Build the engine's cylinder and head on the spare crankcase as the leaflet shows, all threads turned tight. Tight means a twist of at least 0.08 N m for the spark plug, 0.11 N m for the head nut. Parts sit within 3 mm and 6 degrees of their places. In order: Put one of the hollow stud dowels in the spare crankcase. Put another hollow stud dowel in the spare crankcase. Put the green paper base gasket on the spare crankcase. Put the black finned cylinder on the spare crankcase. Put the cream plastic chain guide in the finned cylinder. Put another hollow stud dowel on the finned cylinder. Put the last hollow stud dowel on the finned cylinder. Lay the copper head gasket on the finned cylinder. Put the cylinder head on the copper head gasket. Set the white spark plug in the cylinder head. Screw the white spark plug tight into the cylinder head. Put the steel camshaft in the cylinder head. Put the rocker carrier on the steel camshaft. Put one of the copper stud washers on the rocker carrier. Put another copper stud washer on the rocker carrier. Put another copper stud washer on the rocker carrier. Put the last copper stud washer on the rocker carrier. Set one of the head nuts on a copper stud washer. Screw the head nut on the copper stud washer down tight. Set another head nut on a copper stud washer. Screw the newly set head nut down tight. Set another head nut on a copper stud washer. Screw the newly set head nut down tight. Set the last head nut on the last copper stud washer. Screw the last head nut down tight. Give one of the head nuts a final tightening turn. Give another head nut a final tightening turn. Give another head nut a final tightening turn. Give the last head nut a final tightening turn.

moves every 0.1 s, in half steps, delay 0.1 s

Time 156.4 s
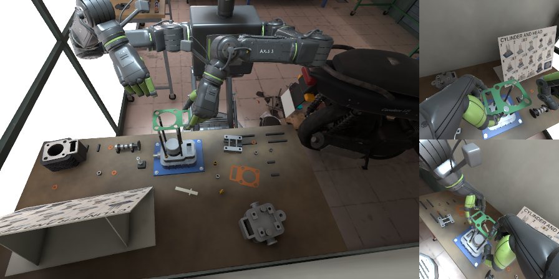C556 R458600363524596510545498411010t517529607i518565608m506543574r490540566l479539560e391600420 L483616349445583507489484598033t515487624i515423625m506455563r490457556l478458551e579583393

hold
L502502503
L504506502498502501500
L506508501
L506508501
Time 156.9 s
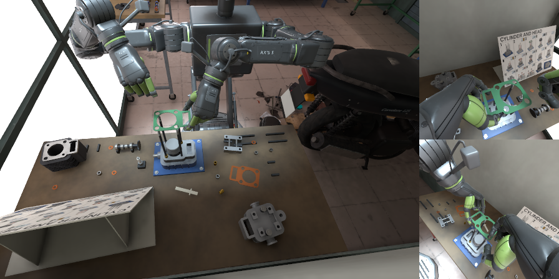C556 R458600363524596510545498410010t517529607i518565608m506543574r490540566l479539560e391600420 L483617349445583507490485598033t515487624i515423625m506455563r490457556l478458551e580583393

L504508502498500501500
L502508503
L502508503
L501508502
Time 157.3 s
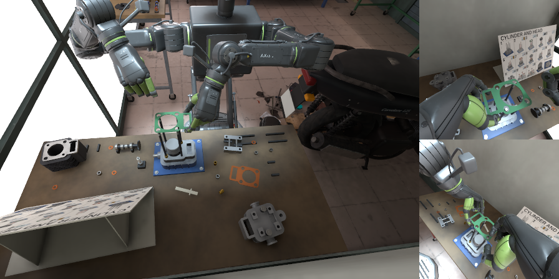C556 R458600363524596510545498411010t517529607i518565608m506543574r490540566l479539560e391600420 L483619349445583507490485598033t515487624i515423625m506455563r490457556l478458551e581585393

L501508502
L501508502
L502508503
L502506503
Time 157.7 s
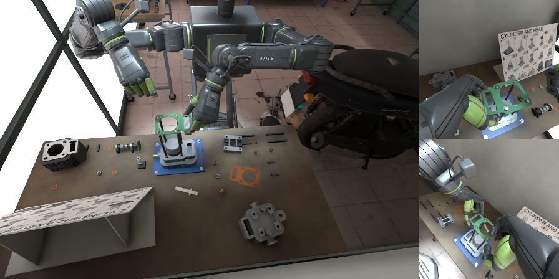C556 R458600363524596510545498410010t517529607i518565608m506543574r490540566l479539560e391600420 L483621349445583507490485598033t515487624i515423625m506455563r490457556l478458551e581586392

Le498496501
hold
hold
hold
